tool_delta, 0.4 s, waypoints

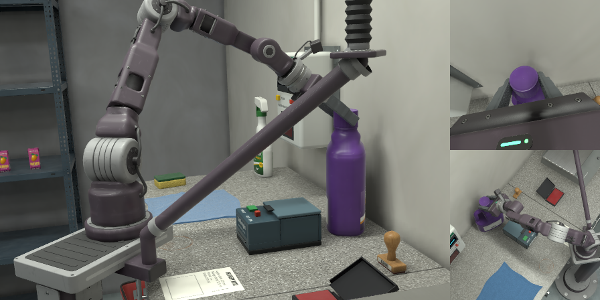R 277 179 1167, 74 64 22, 28 0 -96, 56. Camera 450, -1 21 98, 100 5 0

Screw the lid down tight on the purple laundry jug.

R498500502471500524490
